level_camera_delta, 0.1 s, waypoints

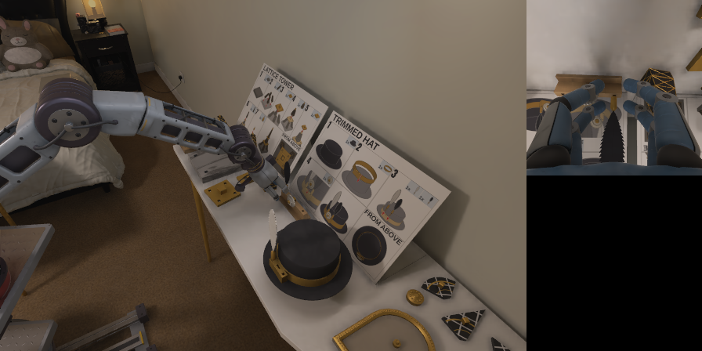R 37 702 753, 41 88 25, -54 1 84, 26, tips 18 -21 146, 18 21 147, -18 21 146, -18 -21 146. Base. Camera 764, 0 65 76, 100 1 0

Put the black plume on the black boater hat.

R508505504500502500499t500501500i500500500m500499500r500500500 B500500500
